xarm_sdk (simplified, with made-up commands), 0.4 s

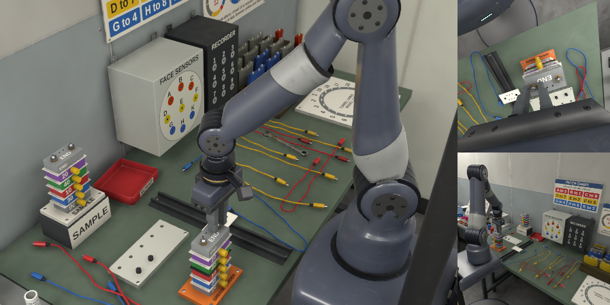R 347 140 167, 1 0 -100, 6 100 0, 20. Base. Camera -93 826 943, 42 -69 -59, -85 -52 1
arm.set_servo_cartesian([347.3, 140.2, 166.6, -179.9, 0.5, 176.4])
arm.set_gripper_position(152)
base.move(0.0, 0.0, 0.0)

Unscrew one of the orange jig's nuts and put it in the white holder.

arm.set_servo_cartesian([347.1, 139.6, 166.7, -180.2, 0.4, 127.0])
base.move(0.0, -0.1, 0.0)
